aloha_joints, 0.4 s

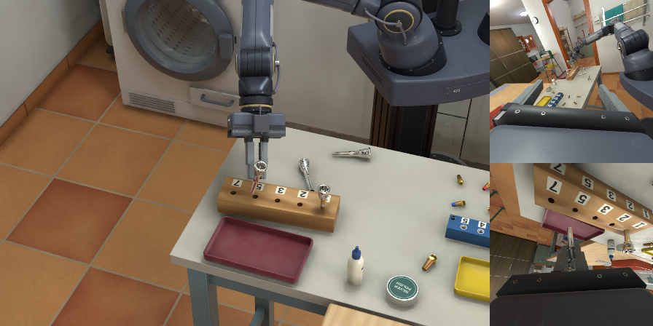R joints -64 -55 -89 92 108 -35 -17, 379 -675 125, 68 -26 -68, 17 97 -19, 13. L joints 19 35 14 88 53 89 35, 469 92 286, -18 -98 -7, -89 20 -40, 110. Torso joints 514. Camera 1511 -1075 1252, -70 23 -68, 34 94 -3
[0.339, 0.615, 0.247, 1.535, 0.925, 1.548, 0.615, 1.00, -1.118, -0.961, -1.547, 1.612, 1.887, -0.612, -0.301, 0.11, 0.514]

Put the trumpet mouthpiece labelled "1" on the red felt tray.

[0.339, 0.614, 0.247, 1.537, 0.925, 1.548, 0.614, 1.00, -1.278, -0.929, -1.562, 1.452, 1.919, -0.856, -0.566, 0.00, 0.514]
